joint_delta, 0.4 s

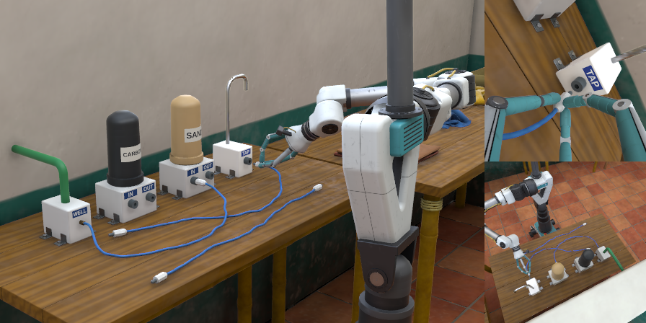R joints 112 93 -116 119 -134 41 -68, 592 -440 59, 79 -7 -60, 23 -89 40, 8, tips 0 -14 198, 3 1 195, -12 7 198. Torso joints 290. Camera -509 1387 758, 51 -80 -31, -84 -54 0

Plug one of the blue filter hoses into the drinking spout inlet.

R490485486507392479602492t500511496i492496497m515486493
